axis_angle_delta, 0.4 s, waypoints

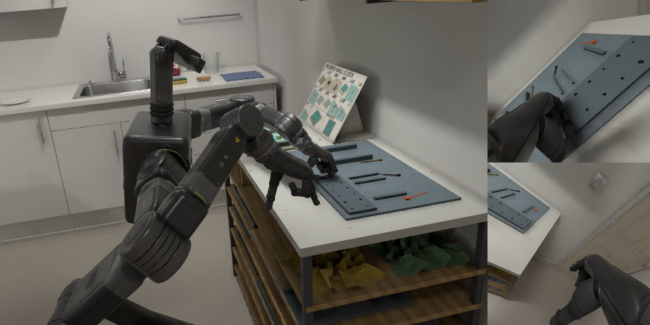R 340 -339 185, 0 1 -100, 100 0 0, 65, tips 15 -9 124, 15 99 126, 7 44 74, -10 40 66, -21 39 60. L 523 150 13, 0 0 -100, -100 -1 0, 2, tips 18 -34 106, 19 -58 107, 7 -44 72, -10 -41 64, -21 -39 58. Base. Camera 181 -1267 645, 5 93 -36, 99 -9 -7

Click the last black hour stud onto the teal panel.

right position: 0.0 0.0 0.0; gripper: 6.5; thumb: 0.0 0.0 0.0; index: 0.0 0.4 -0.1; middle: 0.0 0.0 -0.1; ring: 0.0 0.0 -0.1; little: 0.0 0.0 0.0
left position: 0.0 0.0 1.3; gripper: 0.0; thumb: 0.0 -0.7 -0.3; index: 0.1 0.7 -0.3; middle: 0.0 0.0 -0.4; ring: 0.0 0.0 -0.4; little: 0.1 -0.1 -0.4
base: 0.0 0.0 0.0
